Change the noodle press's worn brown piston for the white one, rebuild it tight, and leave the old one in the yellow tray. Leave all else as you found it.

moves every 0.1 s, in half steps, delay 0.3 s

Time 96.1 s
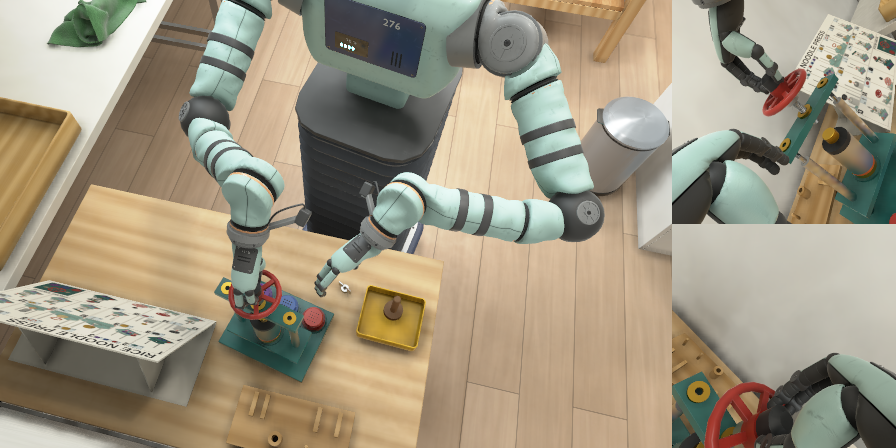C563 R471707321498600500476499403020t512519604i520552606m505553605e443695403 L507720333485598487574520564072t513503605i520418605m506418605e605688351

hold
R499492504
hold
hold
Rt503517495
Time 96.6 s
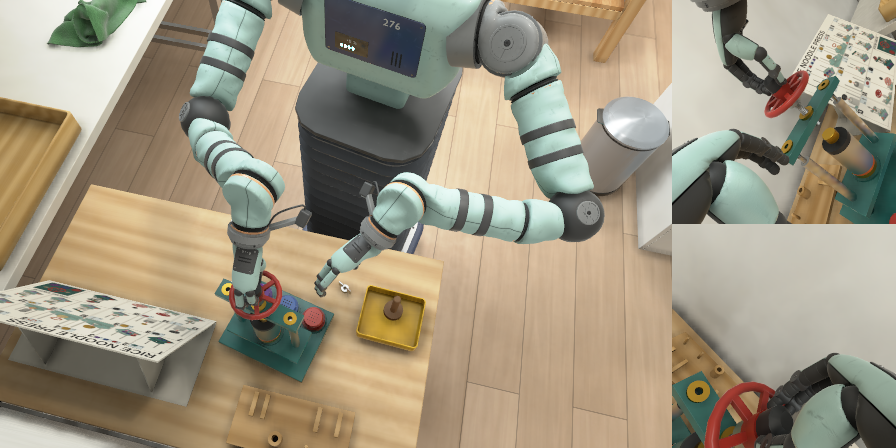C563 R471708321498600500476499403020t512519604i520552606m505553605e443695403 L507720333485598487574520564072t513503605i520418605m506418605e605688351

R501494503
R501500503
R501504503
R501504503
R498500499
R496496492
R495494489
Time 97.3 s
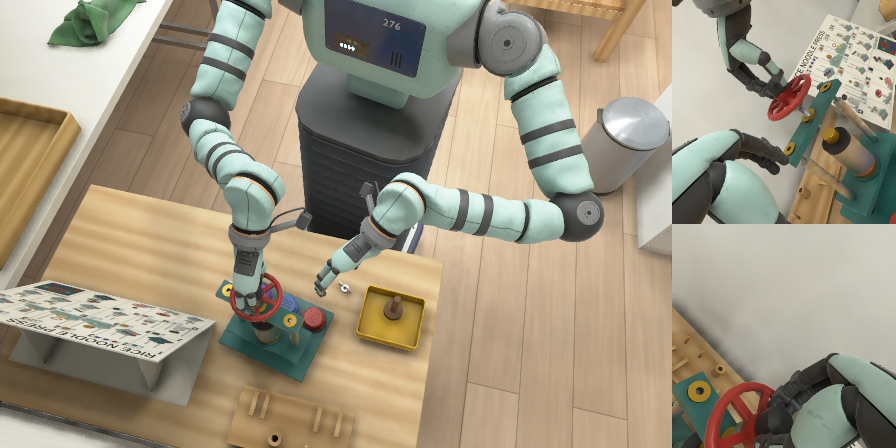C563 R471711321498600500476499403020t513519604i520552606m505553605e443696404 L507720333485598487574520564072t513503605i520418605m506418605e605688351

R499494494
R502494501
R495496507
R495498507
R499502504
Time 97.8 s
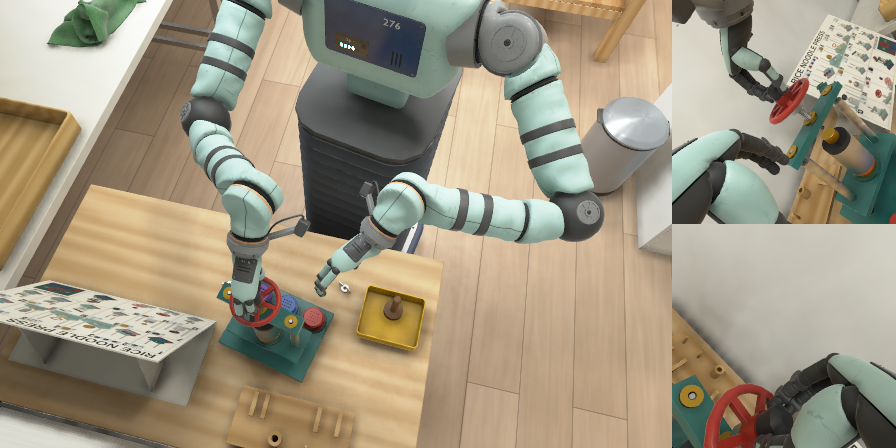C563 R471711319498600500476500403020t512519604i520552606m505553605e444695403 L507720333485598487574520564072t513503605i520418605m506418605e605688351

R504502505
R503502509
R504500512
R504498512
R503498509
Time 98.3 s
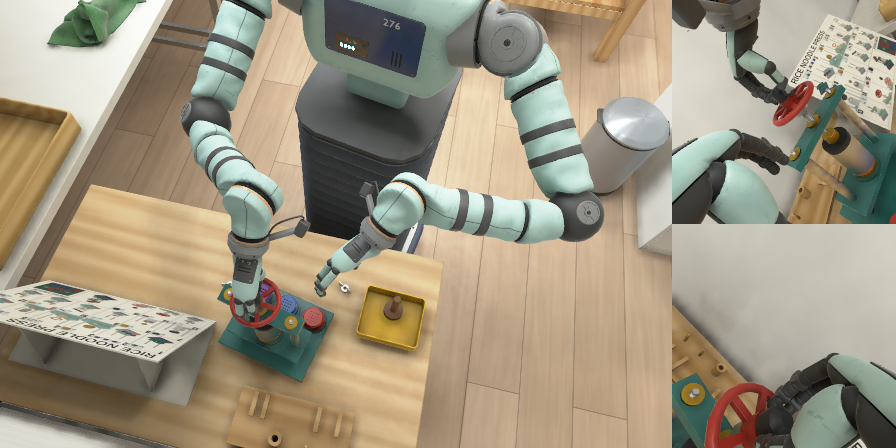C563 R471714320498600500476500403020t513519604i520552606m505553605e443696404 L507720333485598487574520564072t513503605i520418605m506418605e605688351

hold
hold
hold
R499498504t501509498i499495498m500496498
Rt500501500i500500501m500499500
Rt500499500i500501500m500501500
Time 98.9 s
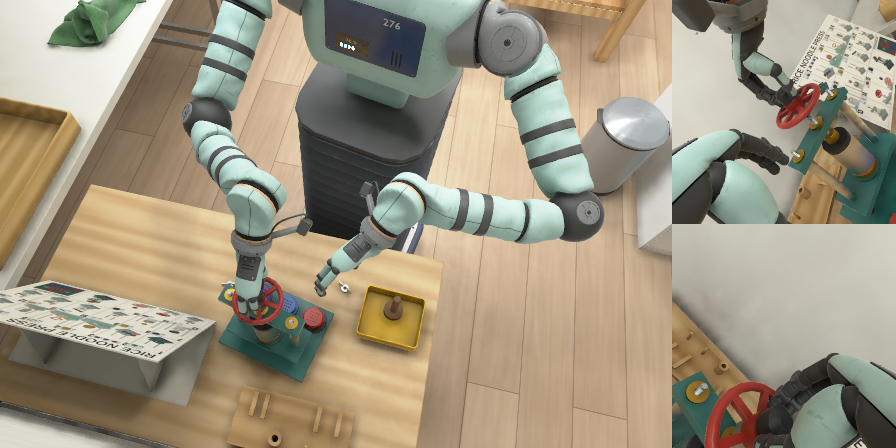C563 R471715321498600500476499403020t513519604i520552606m505553605e443698405 L507720333485598487574520564072t513503605i520418605m506418605e605688351

Rt500498500i500501500m500502500
Rt500498500i500502499m500502500
Rt500497500i500502500m500502500
Rt500493500i500512499m500510500
Rt500489500i500517499m500515499
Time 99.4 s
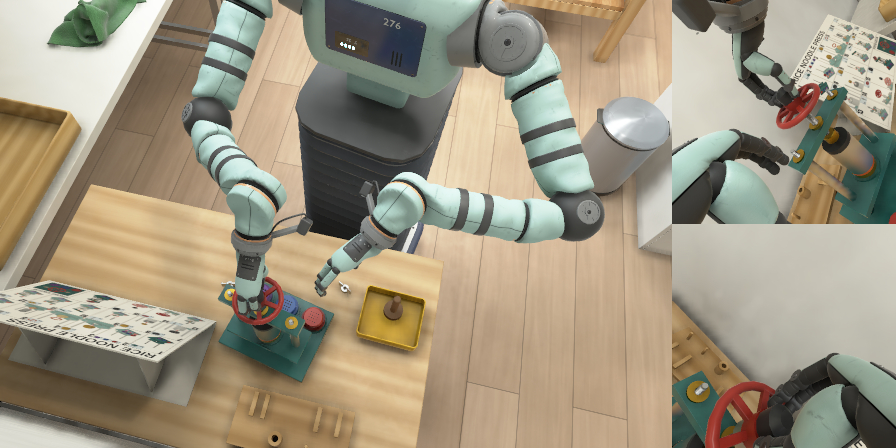C563 R471715321498600500476499403025t512517604i520555606m505556606e443698405 L507720333485598487574520564072t513503605i520418605m506418605e605688351

Rt500485500i500518499m500517499
Rt500490500m500512500
Rt500496500
Ri500502500
hold
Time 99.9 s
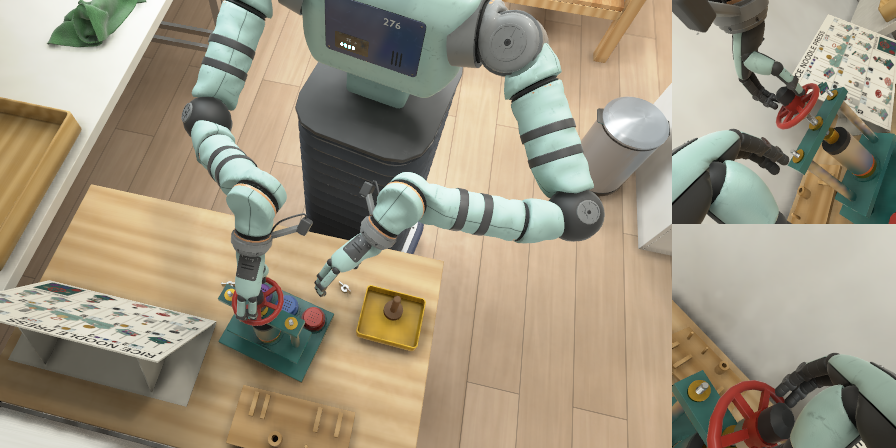C563 R471715321498600500476499403055t512504605i520573605m505572605e443698405 L507720333485598487574520564072t513503605i520418605m506418605e605688351

hold
R501486503
R499466504
R486458517500494500500
R462466537499486494500
R442482557500480490500 L503502499506502499500
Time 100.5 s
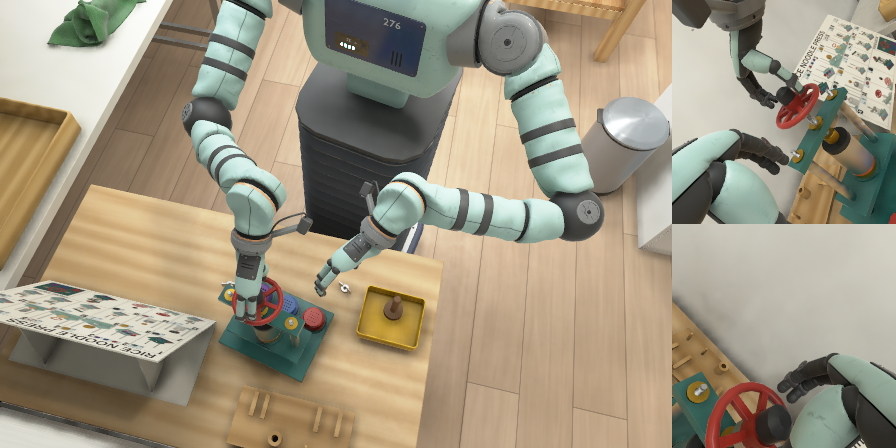C563 R471712321498600500476499403061t512503605i520576605m505576605e443697404 L507720333485598487574520564072t513503605i520418605m506418605e605688351

R428500570499476487500 L509512494512504496500
R425510575499474487500 L515518489518504495500
R426512573501474488500 L520522485521504495500
R433512566501476488500 L521522483521504495500
R446510555502480489500 L520520485521504495500
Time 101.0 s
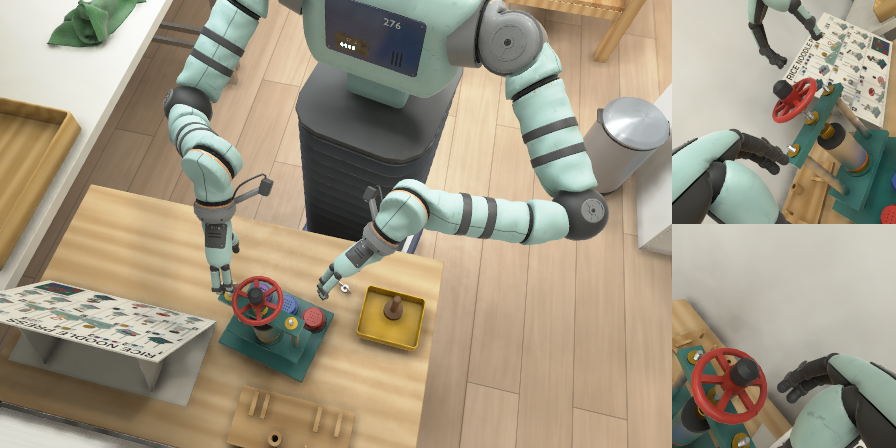C563 R458709334506600499492499400061t512503605i520576605m505576605e432701414 L509722332487599493576515564072t513503605i520418605m506418605e607686351

R462506537502486494500 L517514490517504497500
R483502518
L503498499501500498500
hold
L501498503
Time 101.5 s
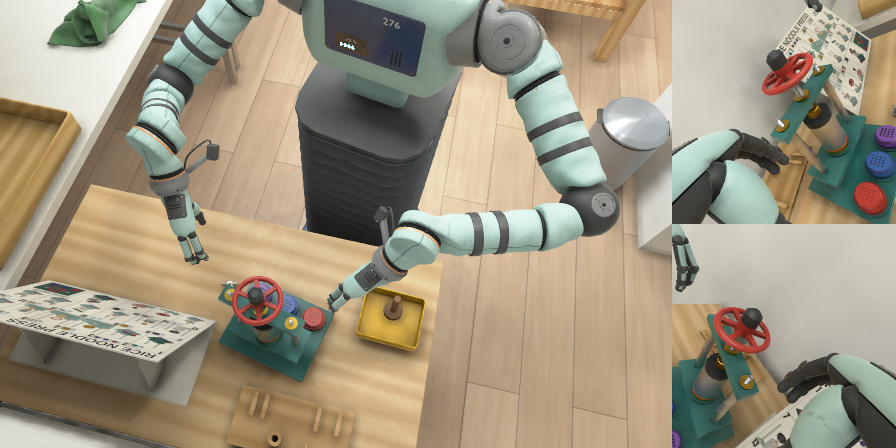C563 R444712348514599501510499400061t512503605i520576605m505576605e420705432 L514728329491599511578500562072t513503605i520418605m506418605e609683351

hold
hold
R502498501
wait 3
Rm500499500
Rt500497500i498504501m500489497
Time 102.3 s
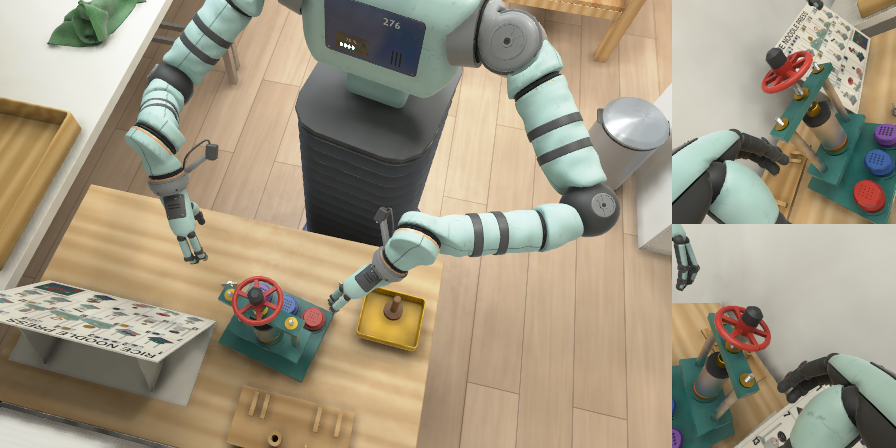C563 R444712348514599501510500400061t512503605i520576605m505576605e420705432 L514728329491599511578500562072t513503605i520418605m506418605e609683350

Rt500492500i495509500m499471484
Rt500489499i494511499m500466469
Rt501490498i495508498m501474462
Rt501494499
hold
Rt500499500
hold
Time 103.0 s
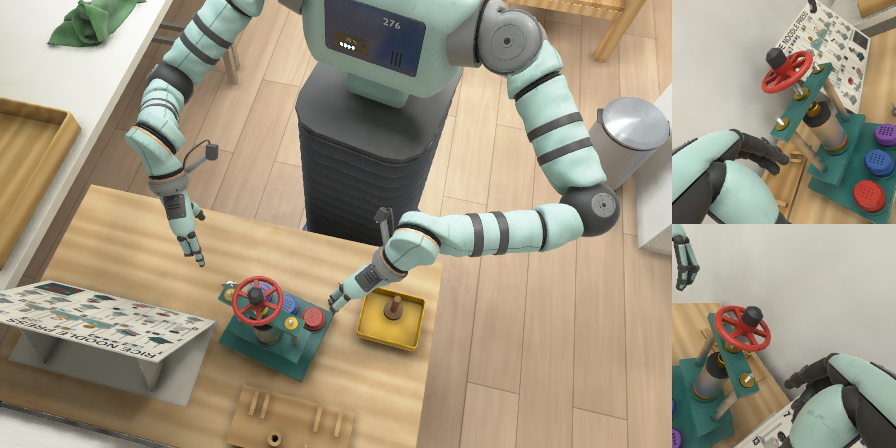C563 R444712348514599501510500400059t512492604i514588604m505540576e420705432 L514728329491599511578500562072t513503605i520418605m506418605e609683350

hold
Li499499500m500501500
Lt500502500i498497500m499510500
Lt500504499i495495499m498532487
Lt500506499i494495499m499542467
Lt500506499i495496499m501531461
Lm501513475
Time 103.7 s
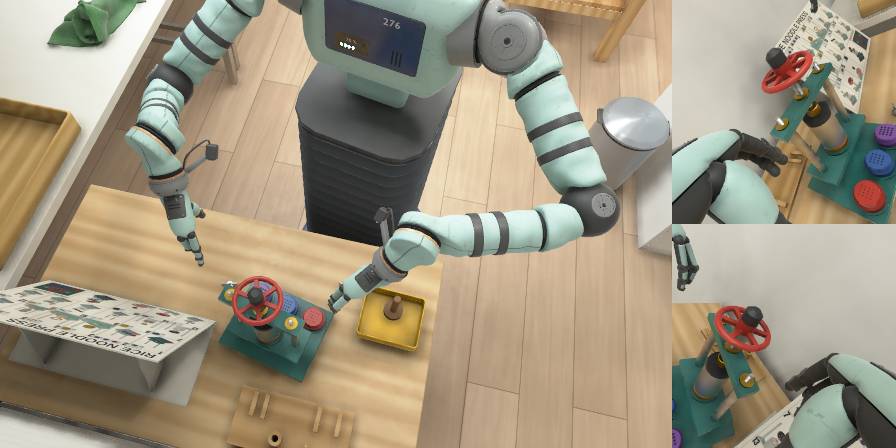C563 R444712348514599501510500400059t513490603i513586605m506536563e420705432 L514728329491599511578500562071t513504605i519416605m505425605e609683350

hold
Lm500501495
hold
hold
hold
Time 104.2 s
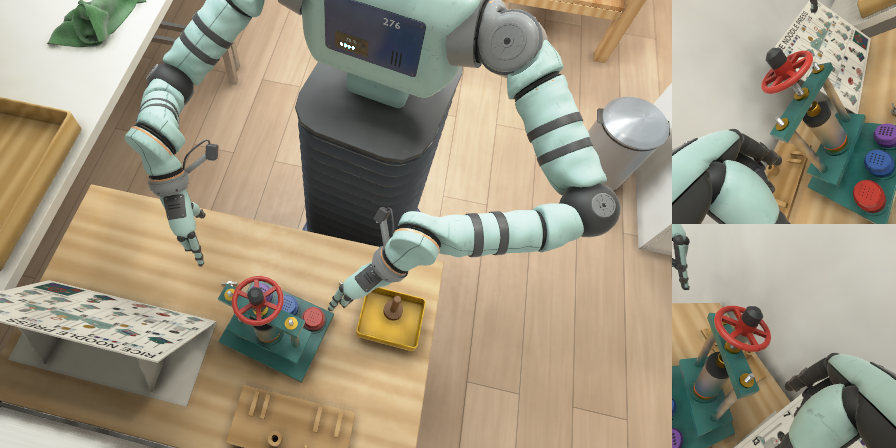C563 R444712348514599501510500400059t513490603i513586605m506536563e420705432 L514728329491599511578500562060t513510603i513412604m505463567e609683350

hold
R499524504t500505501i500494500 L498520513t500490501i500506501
R500554507t500511501i500489500 L496546527t500484501i500511501
R499576509t500511501i500488500e528544529 L496560534t500485501i500512501
R499590512t500512500i500489500e535548534 L497566537t500488500i500508499
R501596513t500511500i500494500e532544534 L498568538t500494500i500508499
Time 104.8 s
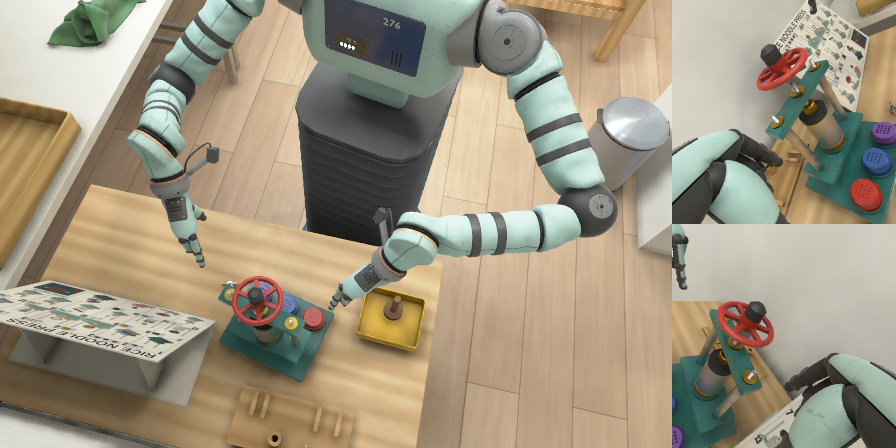C563 R444718348514599501510500400051t513495604i513579606m506536563e421708435 L513733331491599511578500562048t513502604i513419606m505463563e609686352

R499598512500500500500t500502500i500497500e531538533 L500568539t500495500i499500500m500500499
R499600512t500507500i500492499m500500498e531534529 L500568539t500489499i500506500m500500498
R500598510t500503500i500499500m500500499 L499566540t499500500i500501500m501500500
R502598511t500505500i500495500 L499566540t500496500i501508500m500500499
R501596513t500501500i500503500 L499564540t500504500i500500499m500500501
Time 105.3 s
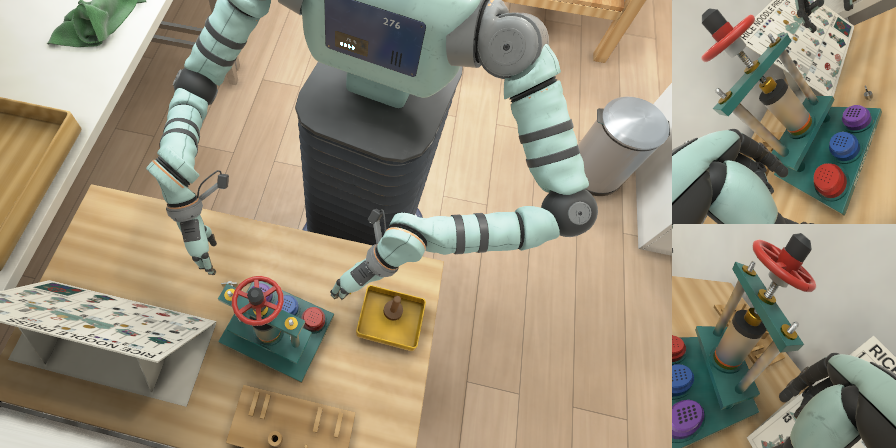C563 R444745351514599501510500400033t513507605i513568605m506536562e430719444 L513753341491599511578500562030t513488604i513429606m505463562e608699359

R500590510 L499564540i500499500
R502582508t500499500 L501564534
R503564507 L501556523e490524522
R501544503 L501542513
R501522503 L498520506
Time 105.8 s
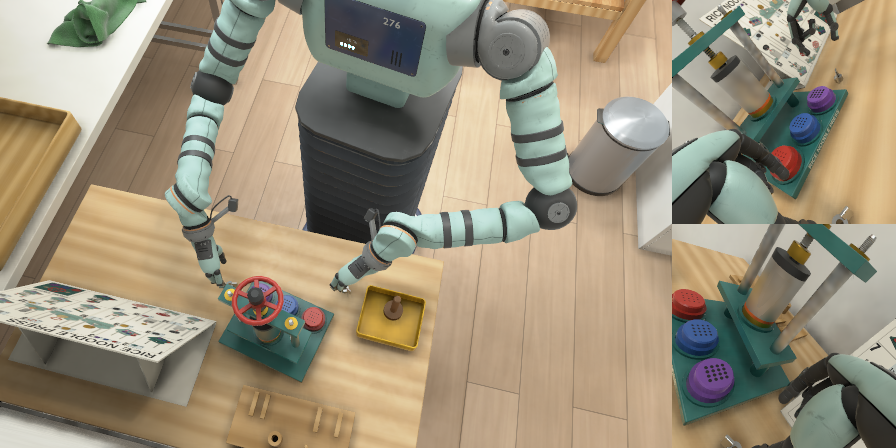C563 R444769353514599501510500401029t513511605i513568605m506536562e435724448 L512770350491599511578500562029t513489604i513431605m505463562e607709366

hold
hold
hold
hold
L502498501
R500496500
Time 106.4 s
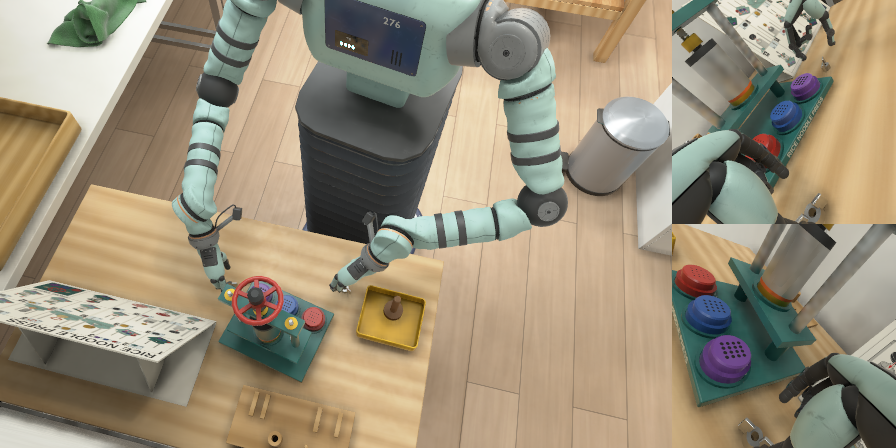C563 R444778353514599501510500400030t513510605i513569605m506536562e438725448 L512778353491599511578500562030t513490604i513431606m505463563e605713370

hold
R500496500
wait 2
R501516503t500503500i500497500 L500516500t500497500i500502500
R501534503t500505500i500495500 L500534500t500494500i500504500
R502534501t500505500i500495500 L500534500i500505500
R499528502t500505500i500495500 L503528499t500496500i500505500
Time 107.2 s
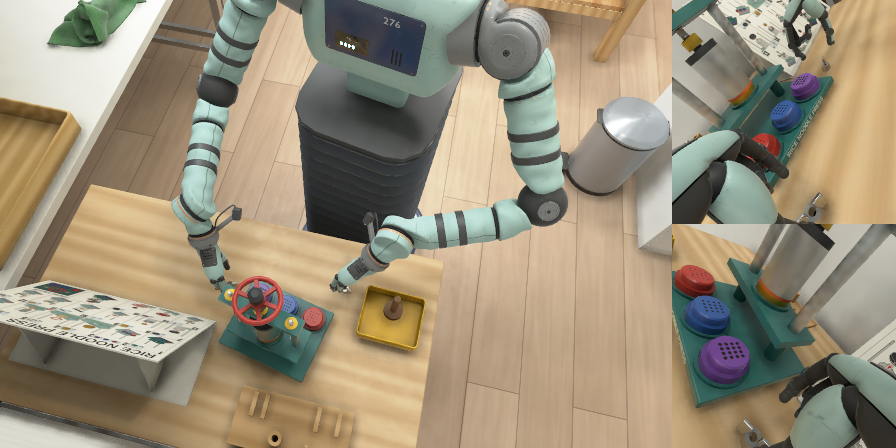C563 R444778353514599501510500400030t513510605i513569605m506536562e438725448 L512778353491599511578500562030t513490604i513431606m505463563e605713370

R499520502t500504500i500496500 L502520501t500496500i500506500
R502512501t500504500i500496500 L501512503i500506500
Rt500505500i500496500 Lt500497500i500506500
R501500503t500505500i500496500 Lt500497500i500506500
R501498503t500505500i500496500 L500498500t500496500i500506500
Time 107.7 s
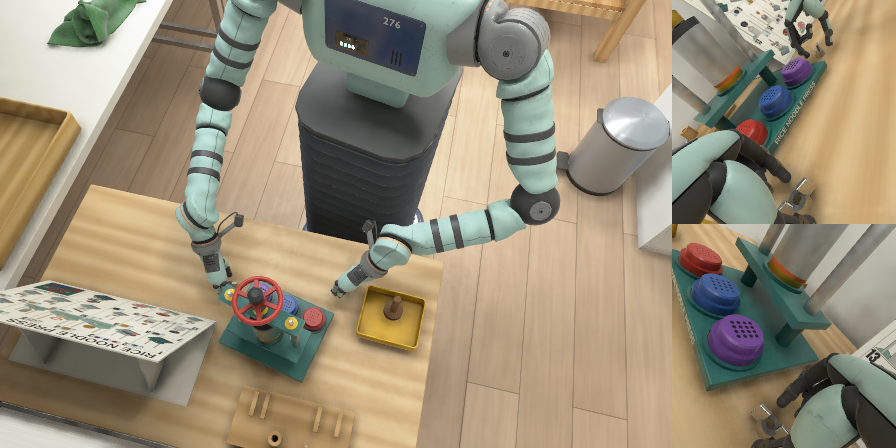C563 R444786353514599501510500400020t513516605i513562605m506536562e440725446 L512786352491599511578500562021t513484604i513437606m505463563e603716372

Rt500505500i500496500 Li500506500
R502498501t500505500i500496500 Lt500496500i500506500
R502500501t500505499i500496500 L501500503t499496500i500507500
Rt500505499i500496500 Lt500496500i501507499
R499498502t499500500i500498500 Lt500499500i500503499
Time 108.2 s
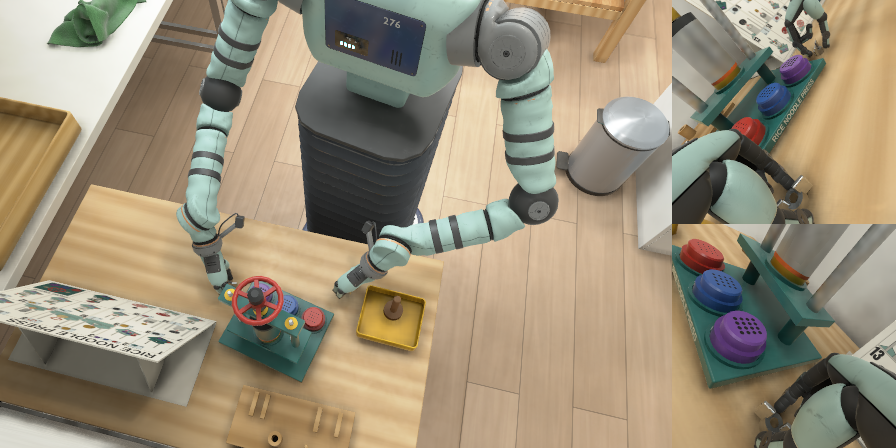C563 R444787353514599501510500400011t513523605i513556605m506536562e440725446 L512787352491599511578500562012t513479604i513446606m505463563e602716373

Rt500503499i500497499 Lt501495499i501506498m500500499
Rt501508498i501493498m500500498 Lt501490497i501509496m500500497
Rt501512497i501491497m500500497 L500498500t501488497i502511496
Rt501511497i501491497 Lm500500497
Ri502490497m500500497 Li502511496m500500497
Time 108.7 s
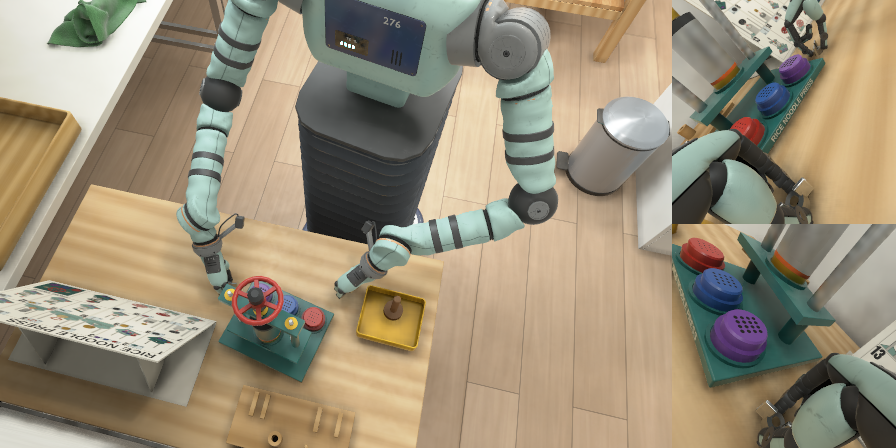C563 R444788353514599501510500400007t513525605i513553605m506536562e440725446 L512788352491599511578500562008t513477605i513451606m505463562e602717373

Ri502490497
R502494501m500500497 L501494503m500500497
R502488501 L501488503
R501472503 L502474501
R500456500m500500498 L498458499t501488497m500500498
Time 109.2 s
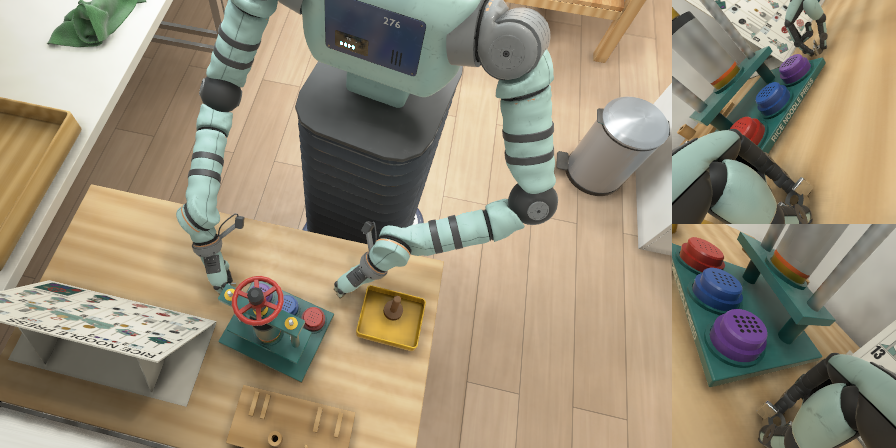C563 R444788353514599501510500400004t513527604i514552605m506536558e440725446 L512788352491599511578500562007t513476604i514451605m505463558e602717373

R498438496500502500500 L491440496500498500500
R494422491500506500500e491496499 L484426491500496500500
R491412484500508500500m500501498 L478416483500494500500m500499498
R491406477500510500500 L473412472500492500500e483472462
R491404474500512500500 L473412465500492500500e479466456
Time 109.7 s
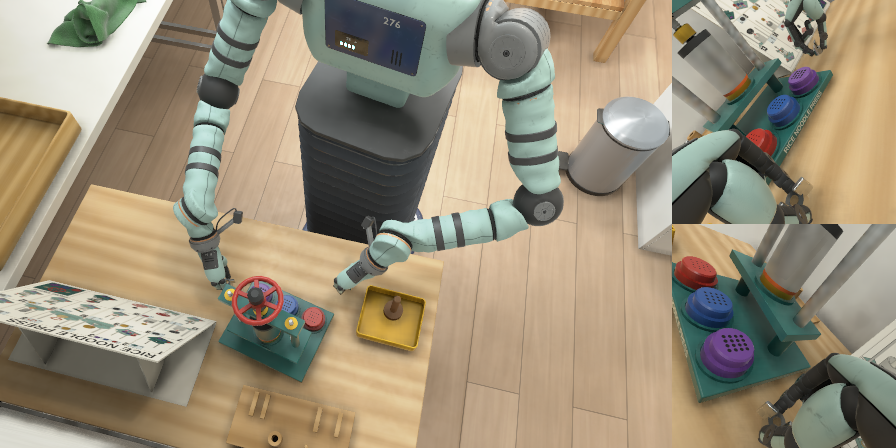C563 R444779353514599501509500400004t513527604i514552605m506537555e438725447 L511779352491599511578500563007t513476604i514451605m505463555e604714371

R492404473500514500500 L475412459500492500500
R495402472500514500500 L479414456500492500500
R500402471500512500500 L481414453500490500500
R511404469500512500500 L485416448500490500500
R521410466500512500500 L487420445500492500500
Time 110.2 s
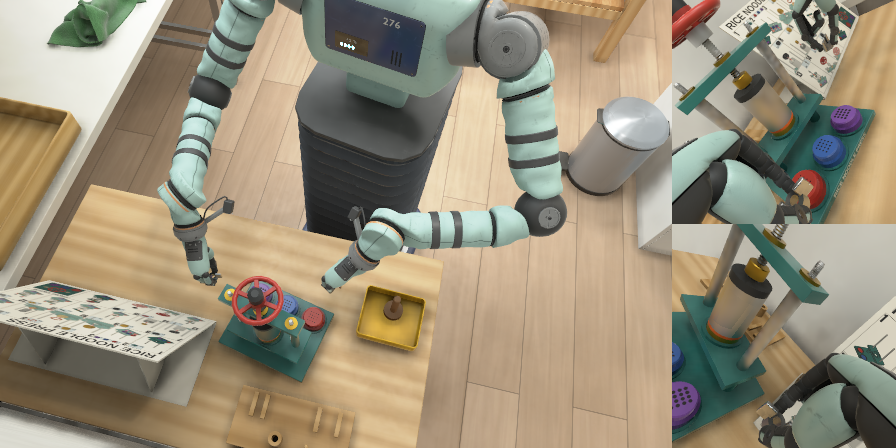C563 R441754346514599500499500400005t513527604i514552605m506538553e435722442 L504756343491599510573500568007t513476605i514451605m505462553e600706361

R535420463500512500500 L485422441500492500500
R548436462500510500500 L481426439500492500500
R550462466 L474438439499492502500
R546484471500502500500 L465452442499494502500
R535496478 L457476461498496499500
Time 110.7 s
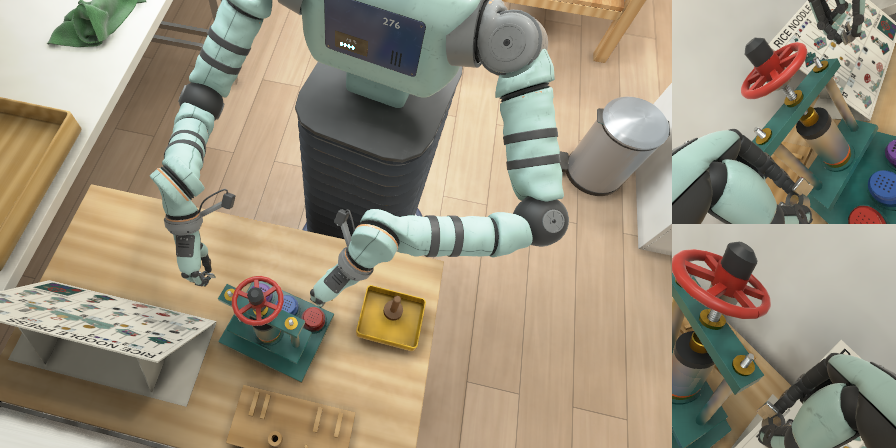C563 R445730337514599498487500401005t513528604i514552605m506538553e434714428 L500734328490599510567500574007t513476605i514451605m505462553e594695351

R520500485 L454496483
R511500495 L461502497
R503498502 L473502504
L487498505
hold
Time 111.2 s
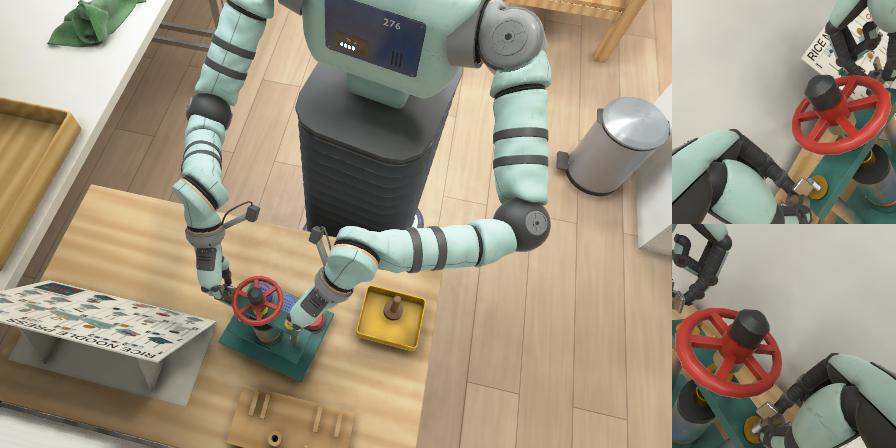C563 R456725328514599498484501401005t513528604i514552605m506538553e440711419 L489725315490599509564499577007t513476604i514451605m505462553e580689346

hold
hold
hold
hold
Rt502510497 L502498501
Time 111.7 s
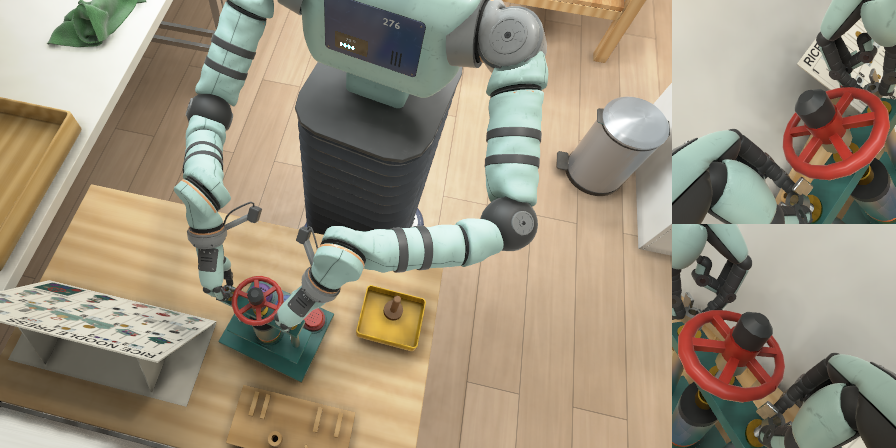C563 R456726329514599498484500401005t513528604i514552605m506538553e440711419 L486725315490599509564500577007t513476605i514451605m505462553e578689346

R501498503
hold
hold
hold
R502498501499500502500 L497498501502500501500
R503500502499500504500 L495500497
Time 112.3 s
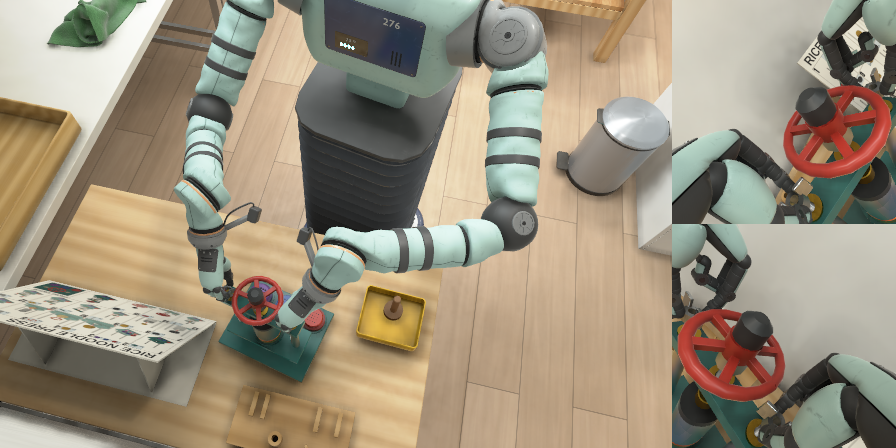C563 R456726329514599498484500401005t514528604i514552605m506538553e440711419 L486726315490599509564500577007t513476605i514451605m505462553e578689346

R503502502 L497502498
R501502503 L499504502
R501504503 L501506503
R501506503 L502506504
R502508501 L502508504
R502508501 L501508503
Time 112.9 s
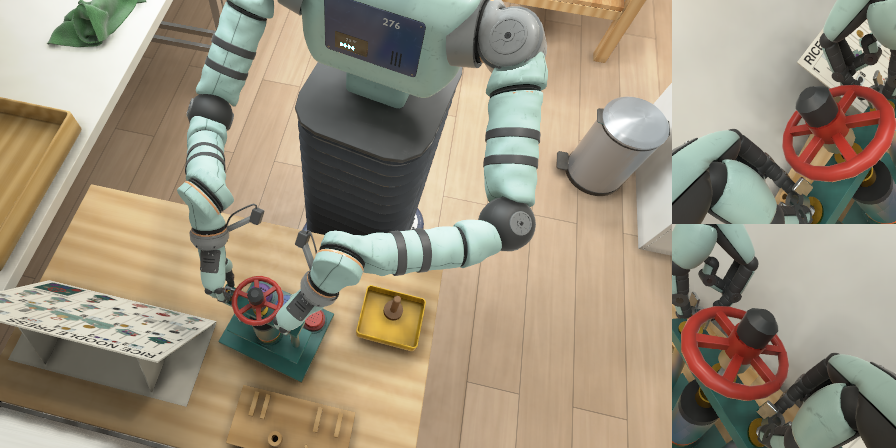C563 R456727328512599498484500401005t514528604i514552605m506538553e440712419 L485727314489599510564499577007t513476605i514451605m505462553e577689347

R501504503 L501504503
hold
L502498501
hold
Rt501507498i500493498 Lt501491498i501508498
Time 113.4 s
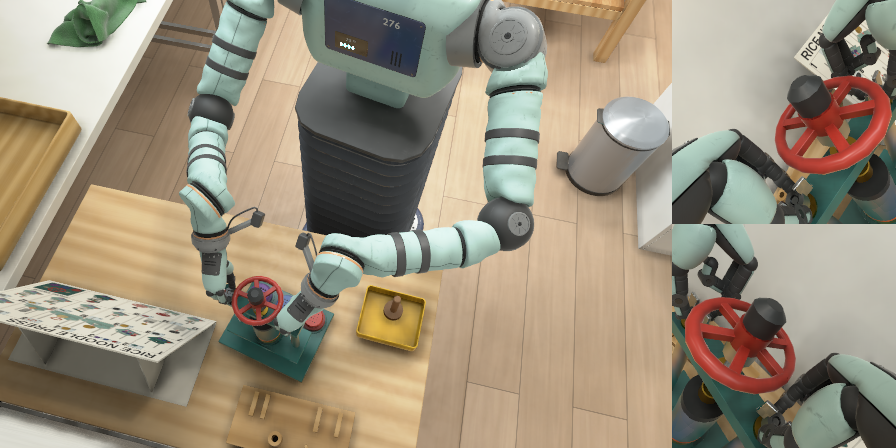C563 R456729328512599498484500401005t514527604i514552605m506538553e441712420 L485729314489599510563500577007t513476604i514451605m505462553e577691347

Rt500502499i500497499 Lt500497499i500503499
Rt500499500i500501500 Lt500501500i500499500
Rt500499500 Lt500501500
Rt500498500i500502500 Lt500502500i500498500
Rt500498500i500502500 L501498503t500502500i500498500
Rt500493500i500506500m500500501 Lt500506500i500492500m500500501
Rt500488500i500511500m500499505 Lt499510500i499487500m500499503
Rt499484500i499515500m500500505 Lt499514500i499483500m500500504
Rt499482500i499518500m500500505 Lt500516500i500482500m500500505
Rt499484500i499515500m500500505 Lt500516500i500484500m500500504
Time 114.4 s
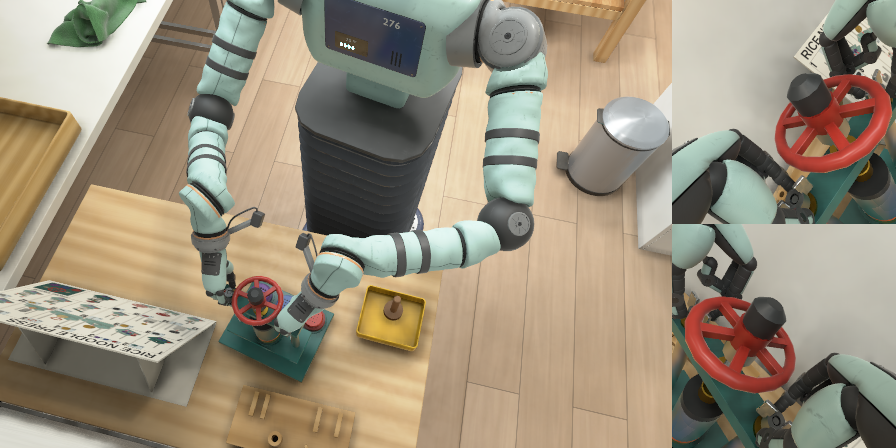C563 R456729328512599498484500401011t514523604i513556605m506538553e441713420 L485730314489599510563499577013t513480605i513447606m505462553e577691347

Ri500509500 Lt500509500m500501504
Lm500501503
Rm499500501 Lm500501503
hold
R501498506m500500501 L502496504
